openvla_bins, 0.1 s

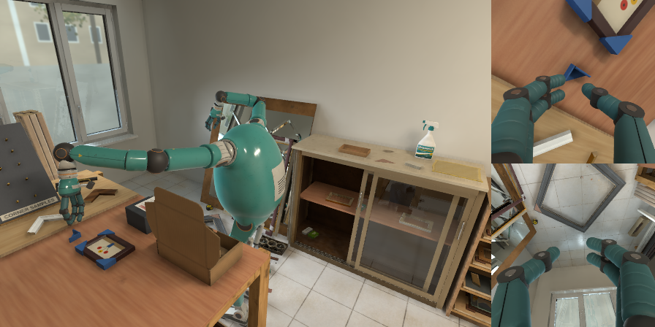R -230 -245 1937, -31 78 55, -63 27 -73, 35, tips 0 -27 146, 12 26 147, -12 26 147. L -609 196 1002, 6 99 9, 8 8 -99, 21, tips 0 20 145, 12 -18 146, -12 -18 146. Base. Camera 637, 2 -93 -38

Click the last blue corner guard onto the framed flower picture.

128 128 128 128 128 128 72 128 128 128 128 128 128 128 128 128 129 129 130 130 156 120 44 128 128 128 128 128 128 128 128 128 128 128 128
